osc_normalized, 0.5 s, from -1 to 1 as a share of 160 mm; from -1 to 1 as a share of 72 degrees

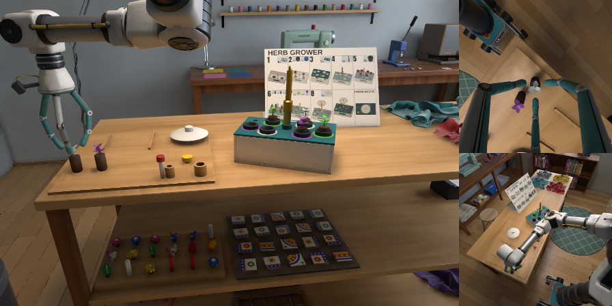R 524 34 85, 0 0 -100, 98 21 0, 46, tips 0 -30 199, 25 15 199, -25 14 199. Base. Camera -301 -303 408, 91 -9 -41, -11 -99 -2

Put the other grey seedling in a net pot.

[-0.005, 0.006, -0.126, 0.000, 0.000, 0.000, 0.47, 0.000, 0.000, 0.000, 0.000, 0.000, 0.000, 0.000, 0.000, 0.000, 0.000, 0.000, 0.000]
